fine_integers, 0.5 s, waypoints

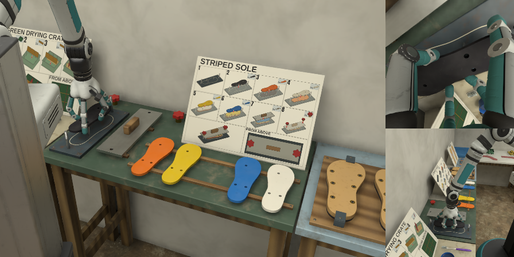R 595 -52 67, 6 -1 -100, 29 96 1, 63, tips 0 -41 146, 91 -30 145, 22 30 145, -24 32 146, -91 -30 144. Base. Camera -644 -378 767, 85 -3 -52, -2 -100 1
59465,-5219,6699,4600,30485,-22,6304,0,-4071,14627,9064,-2980,14486,2193,3032,14549,-2414,3243,14611,-9148,-3000,14380,0,0,0

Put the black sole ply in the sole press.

59416,-5197,4258,4634,30436,65,4843,0,-2726,14202,9041,-2981,14497,2365,2318,14423,-2273,2092,14306,-8856,-2917,14527,1,1,0
